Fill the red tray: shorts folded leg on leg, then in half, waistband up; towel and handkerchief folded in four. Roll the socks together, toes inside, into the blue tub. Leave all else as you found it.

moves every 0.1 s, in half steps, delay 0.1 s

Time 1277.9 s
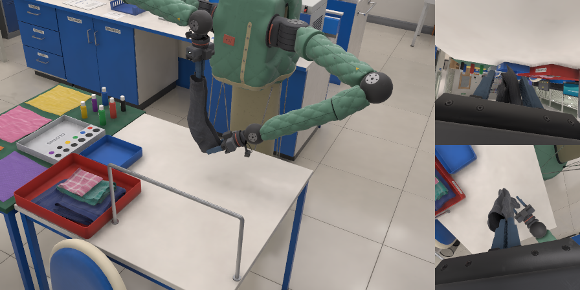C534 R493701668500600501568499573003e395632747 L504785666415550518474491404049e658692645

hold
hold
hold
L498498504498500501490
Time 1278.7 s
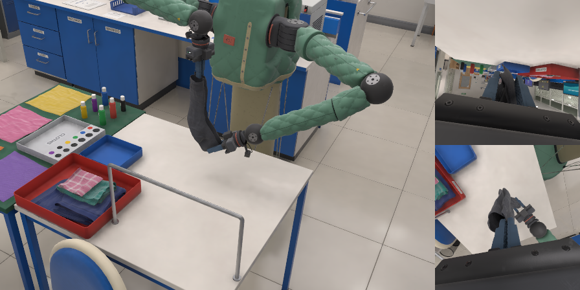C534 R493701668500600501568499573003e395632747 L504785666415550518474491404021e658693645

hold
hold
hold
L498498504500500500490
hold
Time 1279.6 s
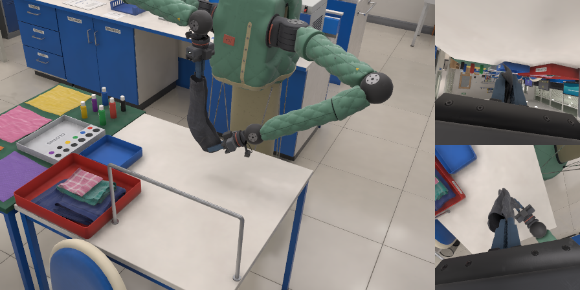C534 R493701668500600501568499573003e395632747 L504785666415550518474491404010e658692645

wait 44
L499498506499500498495
L499498506499500498495
L498498504500500500495
L498498504500500500495
hold
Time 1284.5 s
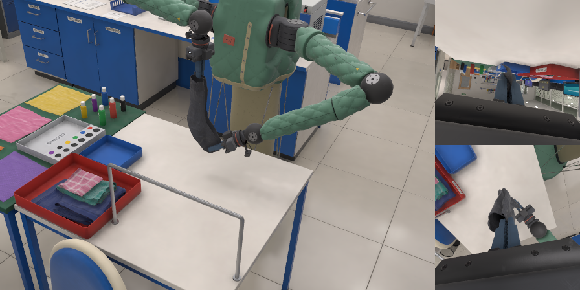C534 R493701668500600501568499573003e395632747 L504785666415550518474491404004e658692645

hold
hold
L500498503500500500490
hold
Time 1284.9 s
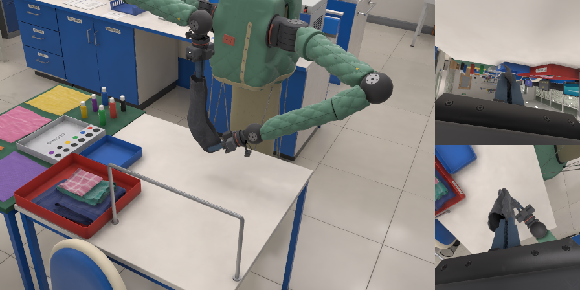C534 R492701668500600501568499573003e395632747 L504785666415550518474491404004e658692645

hold
hold
hold
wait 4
R495498504498498497500
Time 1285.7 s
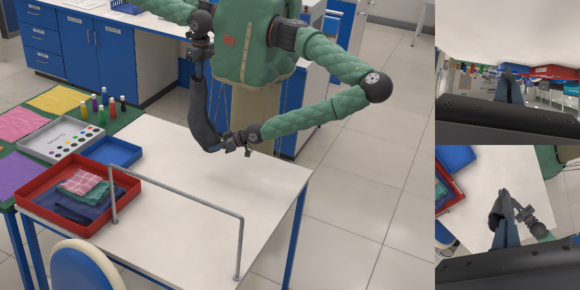C534 R493701668500600501568499573003e395632747 L504785666415550518474491404004e658691645

R491498504496494495500
R482500506494490492500
R478500507493488488500
R475502506492484483500
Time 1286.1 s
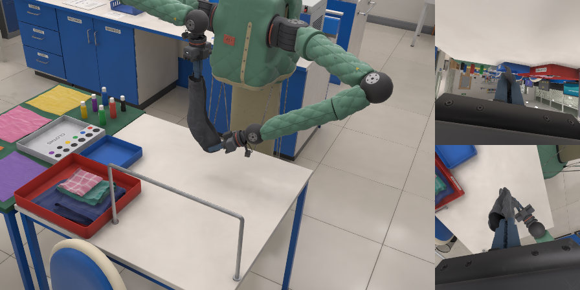C534 R490702668506600497563498578003e389637751 L504785666415550518474491404004e658691645

R469500505490482483500
R469502505490480483500
R470500507491480482500
R472502506491480482500e461550531
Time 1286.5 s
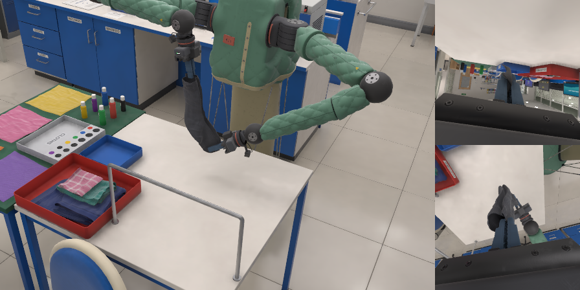C534 R482703669522597492549496587003e379647759 L504785666415550518474491404004e658691645

R469502505490480483500
R469500505490480483500
R470502507491480482500
R470502507491480482500
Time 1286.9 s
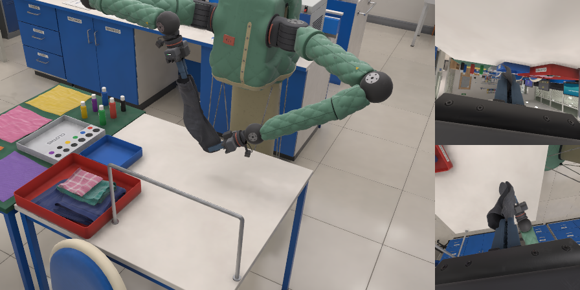C534 R476704670535593489535497594003e372657767 L504785666415550518474491404004e658691645

R469502505491480482500
R472500506491482484500
R476500505492486486500
R484498505494490489500
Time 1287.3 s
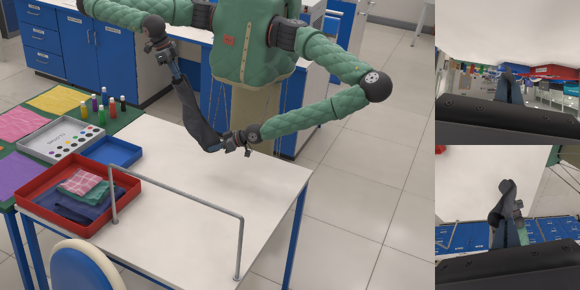C534 R471705670546588489524500597003e366667774 L504785666415550518474491404004e658691645

R488498504497492492500
hold
hold
hold
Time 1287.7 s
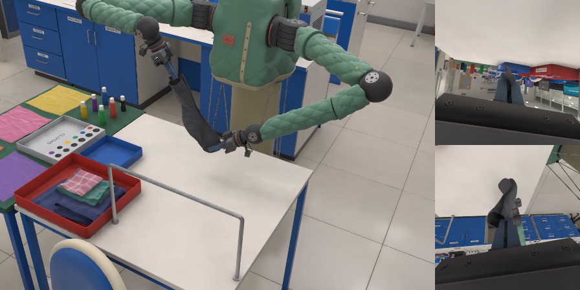C534 R470705670549586489521500598003e365669775 L504785666415550518474491404004e658691645

hold
L498498504510494497500
R501496504 L498498504522486496500
R502496503 L498498504535480494500
R504498502 L499498506544474492500
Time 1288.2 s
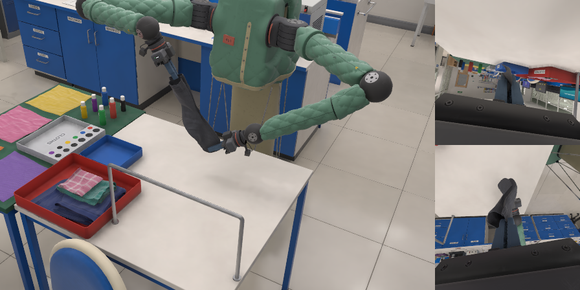C534 R470705670549586489521500598003e365669775 L504785666415550518480502402004e657691645

L498496504549470489500
R501498502 L499498506550470490500e483492490
R501498502 L498498504548472491500e478486487
R501498502e504500489 L499500506550472490500
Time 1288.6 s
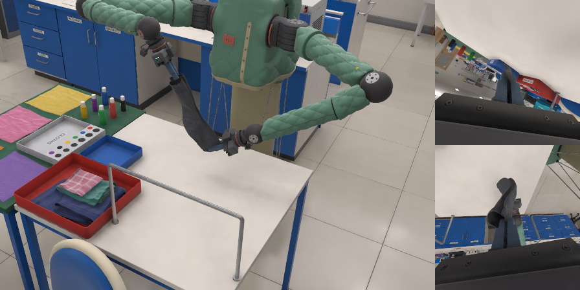C534 R471705670549586489521500598003e365670774 L504785666415550518505541409004e658691645

R501500502 L498498507552470489500
R502500503 L496496505549470489500
R504504502 L498500507549470489500
R504502502 L498498507550472490500
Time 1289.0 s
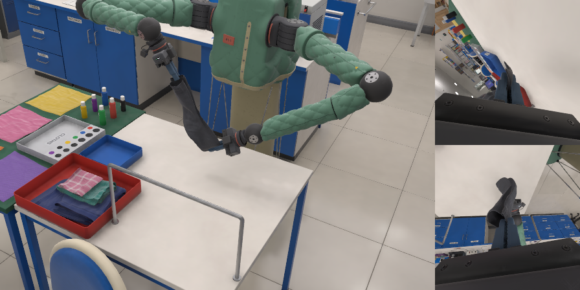C534 R471706669549586489521500598003e366669774 L504785666416551518528570434004e658691645

R504502502 L497498510548472491500
R501502502 L495496506547470490500e477484489
R504502502 L497500510550470490500e477492489
R506502501e503506490 L496498508550470490500e473486487
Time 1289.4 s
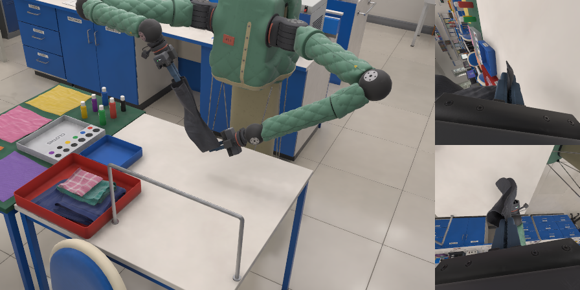C534 R472707669549586489521500598003e366669773 L504785666415550518542584466004e656688644

R506504501e505510486 L497498510550470490500e477492489
R506504501 L497498510549472489500
R504500502 L496496508549472489500
R504504502e503510490 L494498509550472490500e481500492
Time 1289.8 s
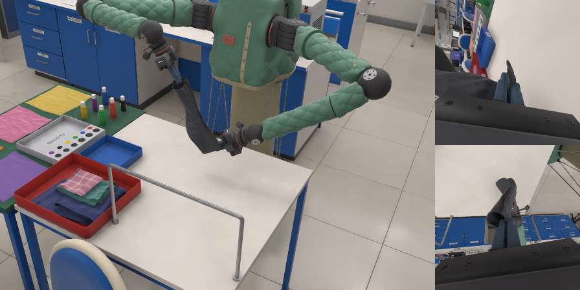C534 R474708669549586489521500598003e366669772 L504785666415550518552585508004e655687644

R506504501 L497498510550470490500
R506502501e506508485 L497498510552470489500e484500492
R506502501e504504489 L497498510550472490500e480498490
R506504501e505510486 L494498509550472490500e481500492
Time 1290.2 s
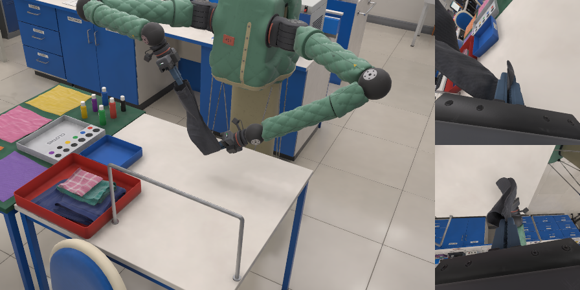C534 R475710668549586489521500598003e367669771 L504785666415550518552570549004e655687644

R504506502 L496498511550472490500
R506506501 L497498510550472490500e482496493
R506506501 L496496508550470490500e485496494
R507506502 L496498508552470489500e481498494
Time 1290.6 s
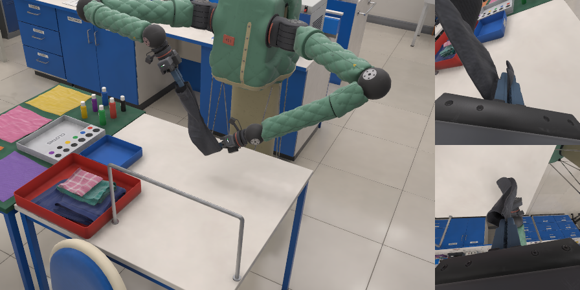C534 R476712667549586489521500598003e367670769 L504785666415550518542543580004e655688644

R507506502e503510490 L497498510550470490500e477494489
R506506501e505510486 L497498510549472489500e480496493
R506506501e507514482 L496498508549472489500e481498494
R506506501e506512485 L496498508547472490500e481500492
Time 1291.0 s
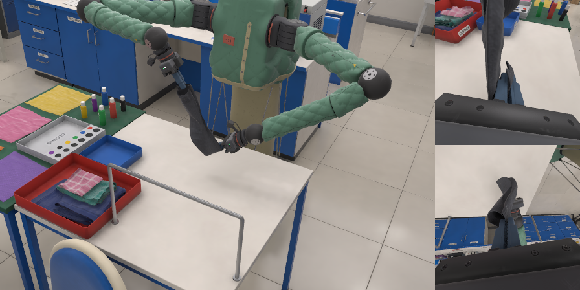C534 R478714667549586489521500598003e368671768 L504785666415550518525507597004e655687644

R506504501 L497498510541476492500e481500494
R504500502 L496498511531482495500e482498493
L496498511e478496491
L496498511504498499500e480496490
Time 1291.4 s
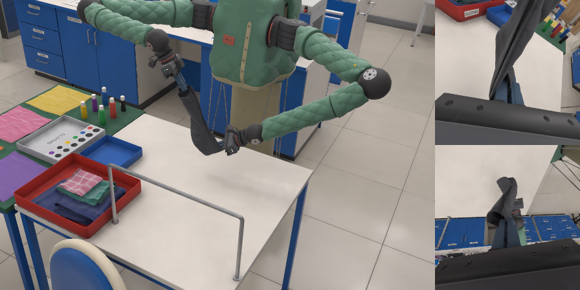C534 R479715667549586489521500598003e368672767 L504785666415550518509480598004e655687644

Le478498491
hold
hold
hold
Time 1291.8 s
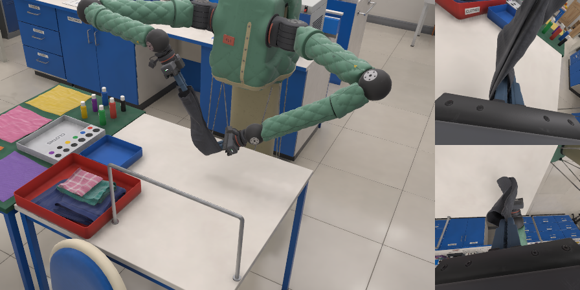C534 R479715667549586489521500598003e368672767 L504785666415550519509479597004e656689644

hold
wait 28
L498498507
hold
hold
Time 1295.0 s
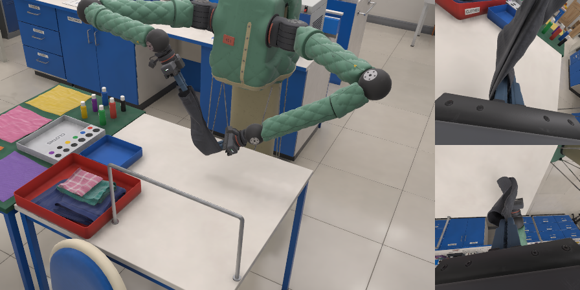C534 R479715667549586489521500598003e368672767 L504785666415550519509480597004e655688644

hold
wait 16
R498500504500498500500 L496498508510492497500e480494490
R496504505 L496498508524486495500e478496491
R498508504 L496498508537478493500e474492489
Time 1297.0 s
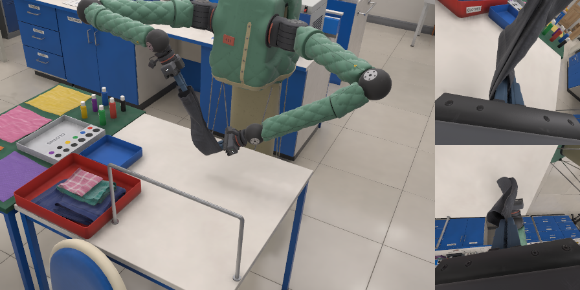C534 R479716667549587490520500598003e368672767 L504785666415550518504471596004e656688644

R498510504 L496498508546474491500e473486487
R498512504 L497498510550470490500e474490489
R498510504 L497498510549470489500e477490489
R500510503 L498498507552470489500e473484487
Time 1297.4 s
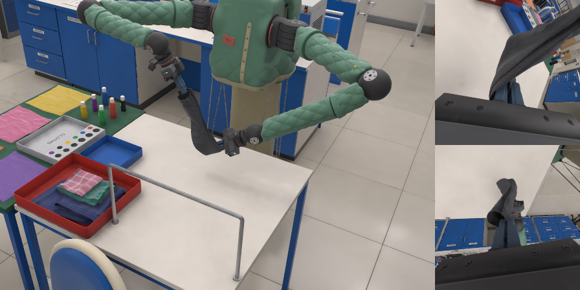C534 R478719667549586490520500598003e368674767 L504785666415550519479437575004e656688644

R500510503 L496498508552470489500e472482486
R498512504 L496500508552470489500
R498512504 L498498507552468489500e480490490
R500510503 L498498507549470489500e487496492
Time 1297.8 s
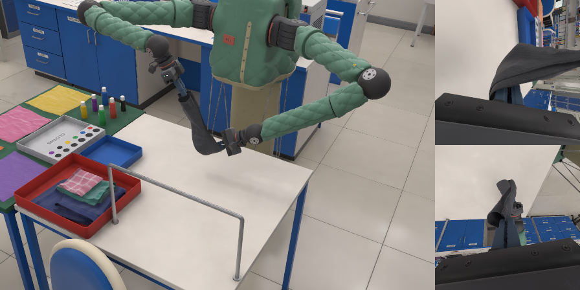C534 R478723667549586490520500598003e368675767 L504785666415550518460418541004e655687644

R502508503 L499498508549470489500
R504508502 L496496508550470490500e473486487
R504510502 L496500508550470490500e470488487
R504508502 L496498508552470489500e476486488
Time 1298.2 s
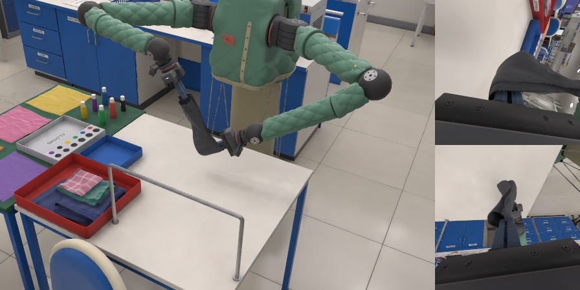C534 R479725667549587490520500598003e368676767 L504785666415550519449414499004e656688644

R502508503 L496498508552470489500e476486488
R502508503 L496498508552468489500e470484487
R504508502 L498500507552468489500e474484489
R504508502 L498498507549470489500e476486491
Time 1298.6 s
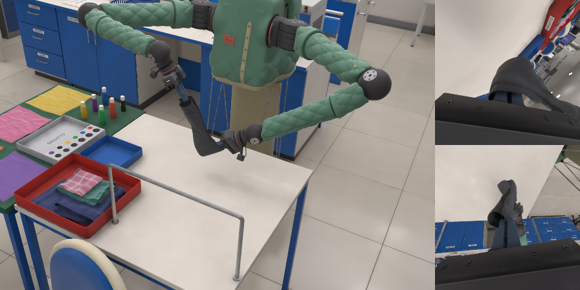C534 R480727666549587490520500598003e368677766 L504785666415550518447424461004e655688644

R504508502 L496498508549472489500
R504508502 L494498509552470489500e477492489
R504508502e504510492 L496498511550470490500e477492489
R504508502e504512489 L497498510550470490500e469482488
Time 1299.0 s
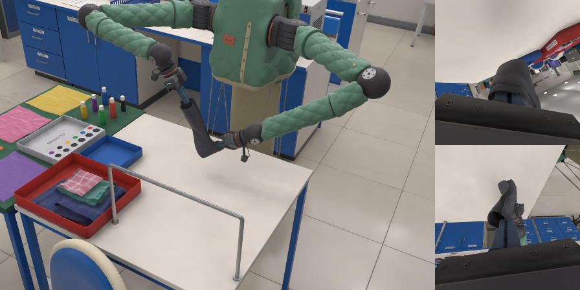C534 R481730666549586490520500598003e369678765 L504785666415550518454450427004e654686643

R504506502 L497496510550470490500e469480488
R501508502 L496496508552470489500e476490491
R502510503 L497498510552470489500e481496492
R504508502 L497498510550470490500e481496492
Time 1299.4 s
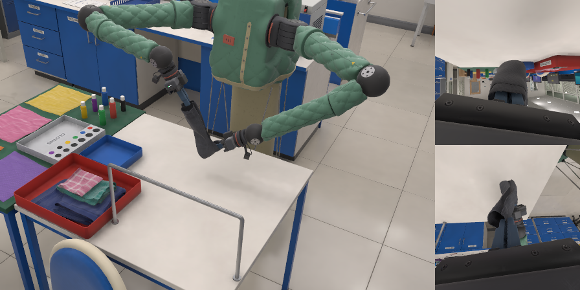C534 R482732666549586490520500598003e369679764 L504785666415550518473489404004e653685643

R504508502 L496498508547472490500e474490489
R502504503 L496498508534480492500e470484487
R500502503 L496498508519488496500e470482487
R500498503 L496498508512492496500
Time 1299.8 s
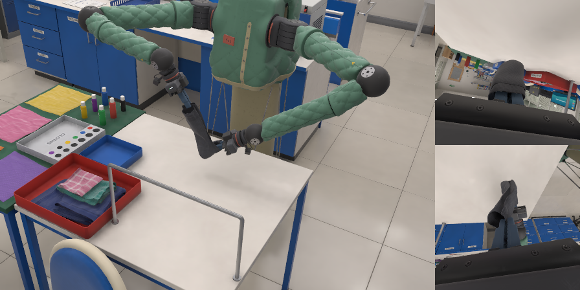C534 R483734666549587490520500598003e369680763 L504785666415550519485511402004e652683643

R501500504 L497500510510492497500
R502498503 L493496510510492497500e494520495
L491498512510492497500
R501500502 L497498510510494497500
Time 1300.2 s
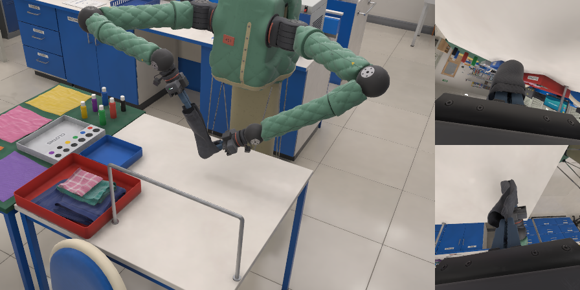C534 R483734666549587490520500598003e369680763 L504785666415550518490519402004e652685643

L500494507510494497500
R500500503 L500498507512494499500
R501500504 L498496507516490498500
R502502503e501510492 L498498507520488497500e517550510
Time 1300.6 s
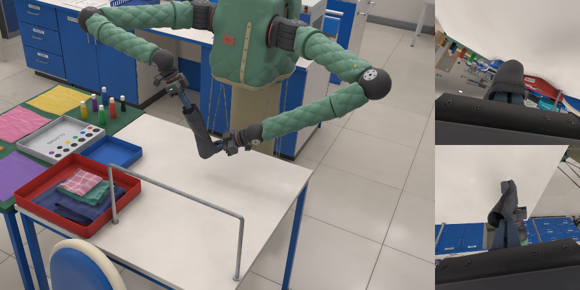C534 R483735666549586490520500598003e369681763 L504785666415550518496528404004e657690645

L497498510515490496500e506530501
L496498511508496497500e496518498
L494496509e493516498
Le497520500
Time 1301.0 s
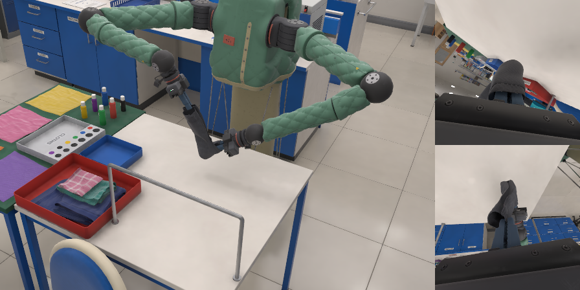C534 R483735665549586490520500598003e369681763 L504785666415550518501535406004e658691645

Le497520500
Le500522500
Le497520500
Le497522500
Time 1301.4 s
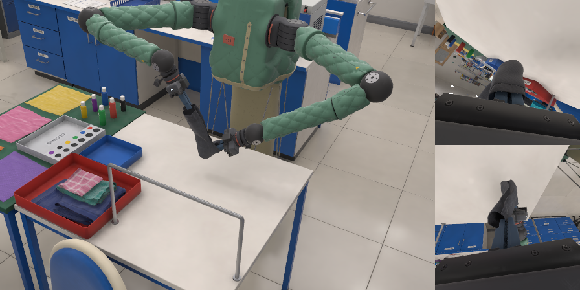C534 R484735666549587490520500598003e369681763 L504785666415550518501535406004e658691645

Le497520500
L494498512501500502500
hold
hold
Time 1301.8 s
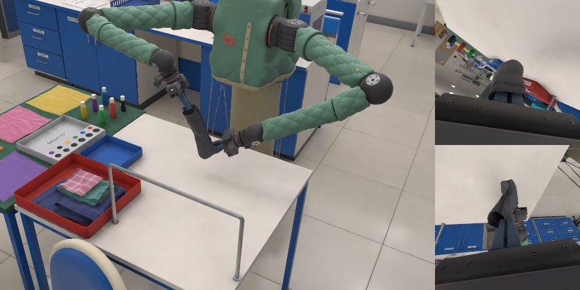C534 R483735665549586490520500598003e369681763 L504785666415549519500535406004e660695646

hold
hold
hold
R508516501 L498496507510492497500
R519532498 L499496506522486493500
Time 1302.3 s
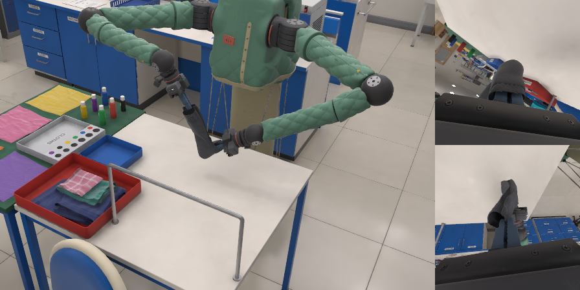C534 R484737665549586490520500598003e370682762 L504785666415549518502538408004e659694646

R516528498 L498496504536478491500
R507514500 L498496504546472491500
R504506502 L496496505552470489500
R502506503 L498498507552470489500
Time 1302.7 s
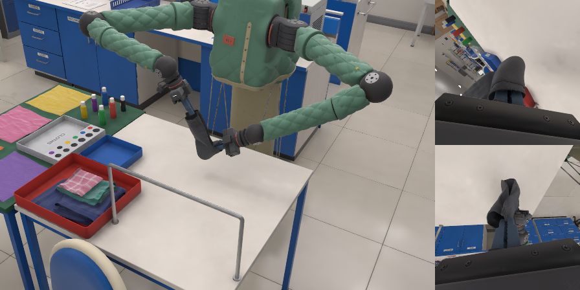C534 R487742664549586490520500598003e371684760 L504785666415550518522564426004e657691645

R504506502 L499496506552470489500
R504508502 L498496504552468489500
R503508500 L500496503550470490500
R503508500 L500496503550470490500
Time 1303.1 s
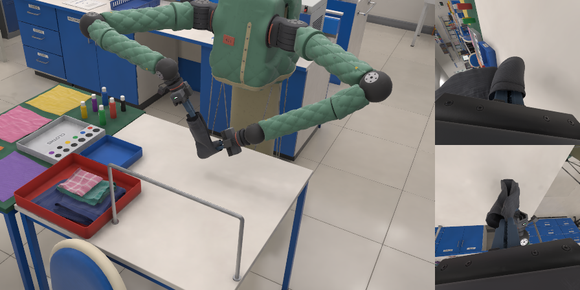C534 R487744664549586490520500598003e371686759 L504785667415550518541583462004e657691645

R504506502 L500496503552470489500
R504506502e504502492 L500498503552470489500
R502508503e504504492 L500498503552470489500
R504508502 L500496503552468489500
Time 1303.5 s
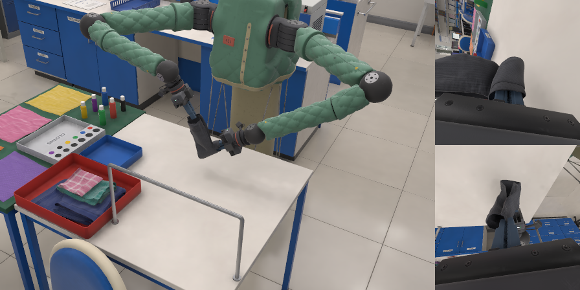C534 R488746664549586490520500598003e372686758 L504785667415550518552585505003e657691645

R504506502 L498494501552468489500
R503508500 L500500503552470489500
R503506500 L498498501552470489500
R501506502 L498496501550470490500
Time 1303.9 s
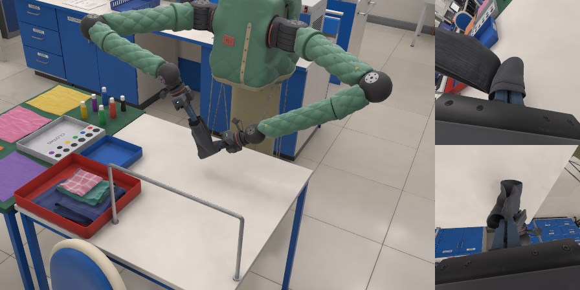C534 R489748663549586490520500598003e372687757 L504785666415550518552570548003e657691645

R502506503 L500496503550470490500
R504506502 L501498504550470490500
R504506502 L500498503541474492500
R501504502 L500498503530482493500e483492490
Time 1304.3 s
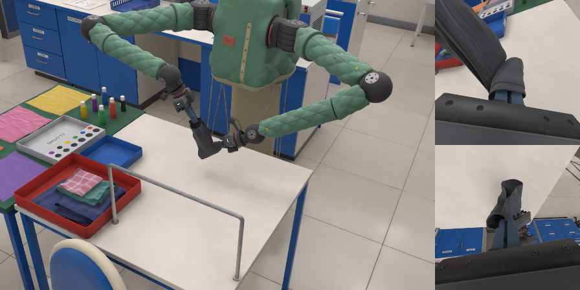C534 R490750663549587490520500598003e373688756 L504785666415550518543545579003e658692645

L501498504516492495500e475480486
Re502506493 L498498504e476484488
L498500504e484498492
Le483494490
